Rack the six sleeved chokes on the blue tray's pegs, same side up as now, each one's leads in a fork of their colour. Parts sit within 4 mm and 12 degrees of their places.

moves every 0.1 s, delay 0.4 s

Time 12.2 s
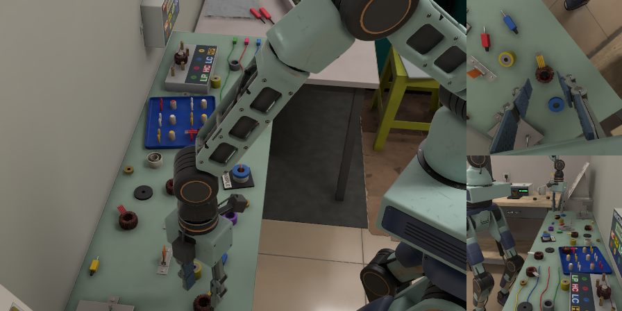C543 R489716397500600500582500443050e542576403

R499511500
R500506500
hold
hold
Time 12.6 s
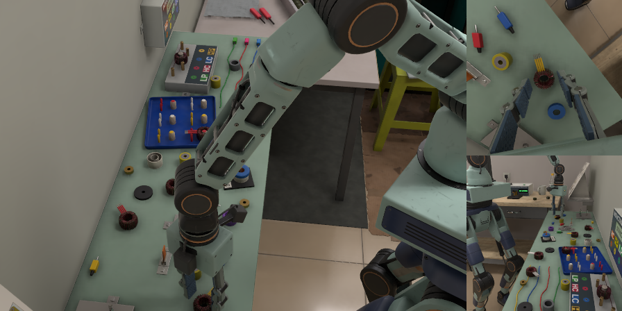C543 R489723396500600500583500444050e538580402

hold
R500499500500500500460
R500500500500500500460
R500500500500500500460
R500500500500500500460
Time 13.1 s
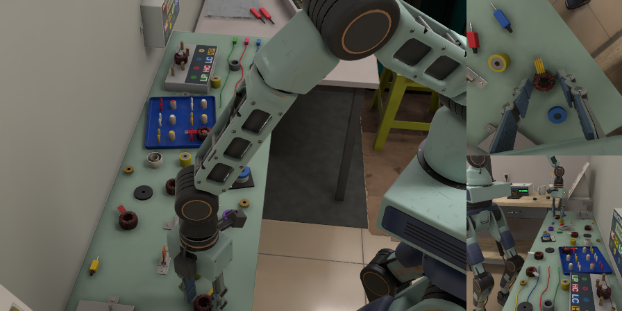C543 R489726396500600500583500444050e537582401

hold
hold
R500496500
R500489500
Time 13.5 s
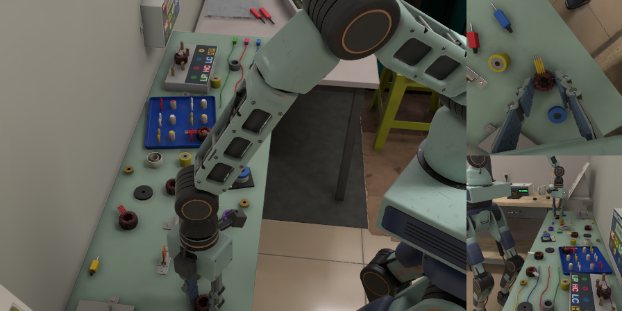C543 R489725396500600500583500444039e537582401

R499479502500499500500
R499469505500497500500
R497467515500491500500
R494471531500483499500
R491480546499477499500
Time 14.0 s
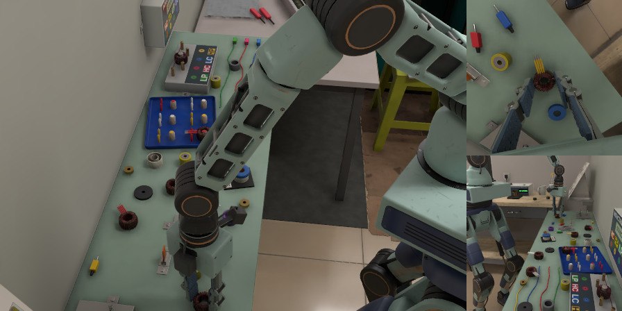C543 R489722397500600500583500444039e538581402

R488490555499472500500
R488498558500470500500
R487499559500469500500
R488500559500469500500
